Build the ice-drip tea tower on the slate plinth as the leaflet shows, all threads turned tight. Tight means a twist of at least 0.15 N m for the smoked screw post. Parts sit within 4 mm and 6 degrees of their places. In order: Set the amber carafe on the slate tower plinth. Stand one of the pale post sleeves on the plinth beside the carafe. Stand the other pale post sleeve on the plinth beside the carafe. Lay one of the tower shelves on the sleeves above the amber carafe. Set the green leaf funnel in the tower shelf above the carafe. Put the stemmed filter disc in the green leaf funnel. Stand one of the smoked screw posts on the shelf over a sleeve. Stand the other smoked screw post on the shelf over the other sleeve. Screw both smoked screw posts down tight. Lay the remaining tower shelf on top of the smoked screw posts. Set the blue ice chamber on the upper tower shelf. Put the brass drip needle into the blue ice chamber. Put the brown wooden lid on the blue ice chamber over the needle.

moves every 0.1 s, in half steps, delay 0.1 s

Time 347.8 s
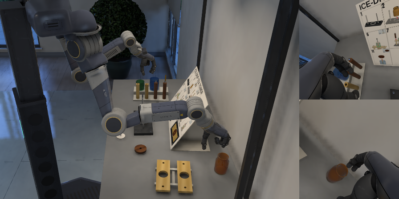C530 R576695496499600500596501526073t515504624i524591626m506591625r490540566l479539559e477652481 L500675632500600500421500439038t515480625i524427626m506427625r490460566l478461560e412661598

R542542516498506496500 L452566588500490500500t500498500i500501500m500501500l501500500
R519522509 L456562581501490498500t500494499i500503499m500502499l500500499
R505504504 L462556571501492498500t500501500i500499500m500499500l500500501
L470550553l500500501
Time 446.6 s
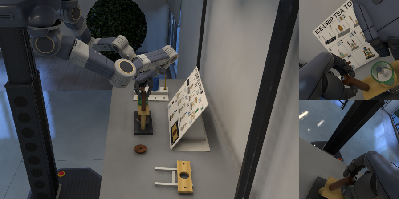C530 R498675571500600500400500507017t515531624i524561626m506564626r490540566l479539560e476622516 L496675606500600500400500494017t515469624i524437626m506437626r490460566l478461560e419647662

R498498499500564500500t502515495i499491497m499489496r500500497l500500498 L498498499502562501500t503476490i497516494m499513493
R497498497500586500500t502516495e470542434 L497498500502584501500i497515495m499513495r500500497l501500497
R497498497501598498500t502518493i498490496m499489495r500500497l501500497 L496498499500596500500t502477491i497513495m499512495r500500497l501500497
R497498497501600498500t503519493i498489496r500500497l501501497 L497498500499598502500t502478492
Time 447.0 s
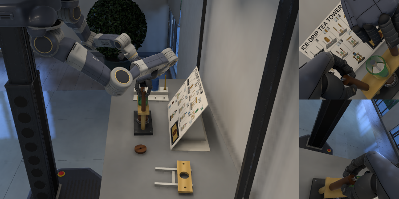C530 R498675571500600499417501555014t515533624i524560625m506562625r490540563l479539558e469631503 L496676606499600501410499543013t515467623i524440625m505439625r490460562l479461556e420635675

R498498496501596498500m500489495 L499498502499594502500t502480493m501511495r500500497l500500498
R498498496500596500500r500500497l500500498e432552454 L499498502498592499500t502482494i498511496m501510496l500500498
R497498497500598500500t503520492i498488496m500488495r500501497l500500498 L500498500498594499500t502484494r500499497
R497498497500600500500t503521492i497488496l500500498 L500498500500598500500t501485495i498509497m500508497l500499498
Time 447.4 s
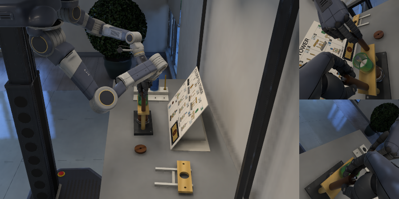C530 R498675571500600499477500597013t515533623i524560625m506563625r490540560l479540555e453644493 L496676606500600501460499592013t515467624i525440625m506438625r490460559l479461553e430622680

R497498497500602500500r500501497l500501498 L498498499500600500500t501486496r500499498
R497498497498604499500t502519493l500501498 L498498499499602502500t501487496r500499498
R498498499498604499500 L500498497500602500500l500499499
R500498497498604499500t502517494i498489496m499489495r500501499l500501498 L500498497500602500500r499499499e590466440
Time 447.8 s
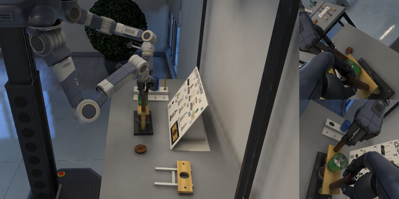C530 R497675571499600500552500586013t515533623i524561625m506562625r490541557l478541552e437655496 L496676607500600500535500594013t515467624i525440625m506438625r490459557l479460552e448619671

R498496496498604499500 L500498497500600500500r499498499l500499499
R498496496498604499500t501517494r500501499 L500498497500600500500e573466428
R498496496498604499500t501516494r500501499 L498498496501600498500i498508497l500499500
R498496496500586497500m500490496 L498498496501582498500
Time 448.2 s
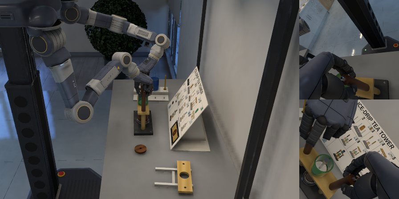C530 R497675571499600500597501524013t516533624i524561625m506562625r490542556l478542551e435657506 L497676606500600499590501543013t515467624i525440625m506438625r490457556l478459551e464612656

R498496496498544499500 L497496497501542498500
R498496496498512499500
L497498497t500488496m500506497
hold
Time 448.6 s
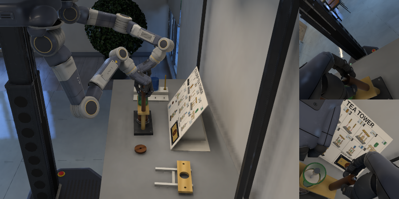C530 R498675571500600500600500494013t516533624i524561625m506562625r490543556l478542551e437657509 L497676606500600500599500517013t516468624i525440625m506439625r490457556l478458551e466610653

Rt500510497i499494498m500495498 Lt500493498i499504499m500504499
R497494495t500501500i500499500m500499500 L497496497t500499500i500501500m500501500
R497494495499480502500t500499500i500501500m500501500e505498486 L497496497500480500500t500501500i500499500m500499500e498498509
R498498496499438502500t500497500i500502500m500502500 L497498497500440500500t500502500i500497500m500497500
R497500497499406502500t500496499i499503499m500504499 L497498497500410500500t500503500i500496500m500496500
